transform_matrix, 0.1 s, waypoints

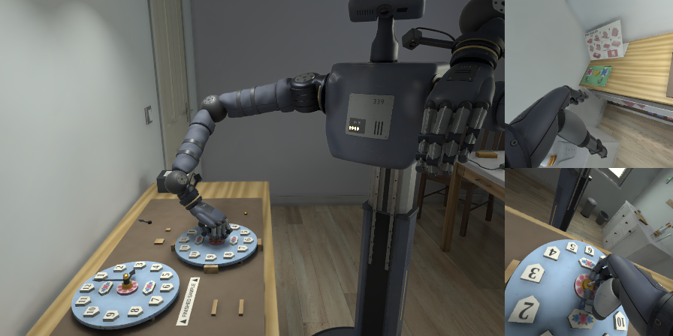R 364 -365 47, -7 -3 -100, -40 92 0, 9, tips 17 30 106, 18 63 108, 6 43 73, -10 40 64, -21 39 58. L 475 268 456, 0 0 -100, -100 0 0, 96, tips 15 12 123, 21 -106 124, 4 -106 125, -12 -107 122, -28 -104 102. Base. Camera 1042 403 607, -71 -64 -30, -66 75 -2
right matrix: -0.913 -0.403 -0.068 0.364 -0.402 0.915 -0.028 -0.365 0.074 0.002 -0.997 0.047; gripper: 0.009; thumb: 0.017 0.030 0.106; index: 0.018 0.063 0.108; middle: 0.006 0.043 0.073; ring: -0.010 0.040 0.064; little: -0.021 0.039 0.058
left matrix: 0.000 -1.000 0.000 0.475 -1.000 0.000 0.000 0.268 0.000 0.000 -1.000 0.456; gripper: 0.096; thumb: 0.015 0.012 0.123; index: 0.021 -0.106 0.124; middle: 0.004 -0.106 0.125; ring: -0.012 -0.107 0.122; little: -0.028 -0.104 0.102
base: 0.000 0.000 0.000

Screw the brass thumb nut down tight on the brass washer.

right matrix: -0.916 -0.396 -0.071 0.363 -0.395 0.918 -0.028 -0.366 0.077 0.002 -0.997 0.047; gripper: 0.000; thumb: 0.018 0.045 0.100; index: 0.020 0.048 0.101; middle: 0.006 0.044 0.068; ring: -0.010 0.040 0.060; little: -0.020 0.039 0.055
